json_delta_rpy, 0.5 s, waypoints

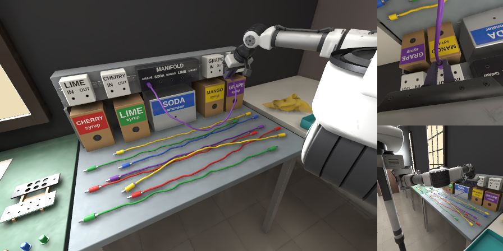R 837 -248 253, 64 -2 -77, 3 100 0, 14. Base. Camera 184 253 499, 77 -34 -54, -43 -90 -5

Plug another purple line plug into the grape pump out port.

{"arm": {"position": {"x": 19.5, "y": -2.3, "z": -3.0}, "rotation": {"roll": 0.1, "pitch": 0.0, "yaw": 0.5}, "grip": 0.00}, "base": {"forward": 0.1, "left": 0.0, "turn_left": 0.0}}
